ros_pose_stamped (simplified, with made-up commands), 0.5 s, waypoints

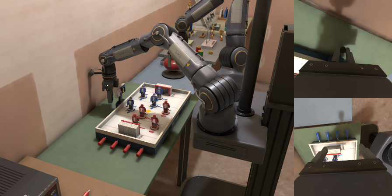R 331 -228 182, 0 0 -100, -100 3 0, 103. L 610 30 54, 0 0 -100, 27 -96 0, 18. Base. Camera -45 1136 746, 34 -81 -47, -92 -38 0
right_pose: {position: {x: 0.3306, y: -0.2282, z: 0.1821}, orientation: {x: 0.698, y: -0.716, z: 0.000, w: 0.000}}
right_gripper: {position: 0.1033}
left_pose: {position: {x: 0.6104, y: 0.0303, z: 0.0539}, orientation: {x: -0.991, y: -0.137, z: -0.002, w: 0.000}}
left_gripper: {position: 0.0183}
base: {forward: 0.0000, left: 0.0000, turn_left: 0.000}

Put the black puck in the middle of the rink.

right_pose: {position: {x: 0.3304, y: -0.2282, z: 0.1822}, orientation: {x: 0.698, y: -0.716, z: 0.001, w: 0.000}}
left_pose: {position: {x: 0.5678, y: 0.0324, z: 0.1646}, orientation: {x: -0.957, y: -0.289, z: -0.002, w: 0.001}}
left_gripper: {position: 0.0012}
base: {forward: 0.0000, left: 0.0001, turn_left: 0.000}
